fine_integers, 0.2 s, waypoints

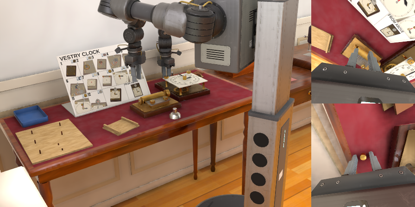R 616 -360 14, 0 -1 -100, -93 36 0, 35. L 520 40 151, 0 0 -100, 7 -100 0, 29. Base. Camera -534 1372 738, 53 -75 -39, -82 -56 -5
61574,-35973,1450,17697,-25918,86,3530,52024,3995,15124,31387,1077,44,2925,0,0,0

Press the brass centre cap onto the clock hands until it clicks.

61561,-35955,1440,17704,-25917,90,239,52019,3988,15125,31387,1076,43,2925,1,0,0
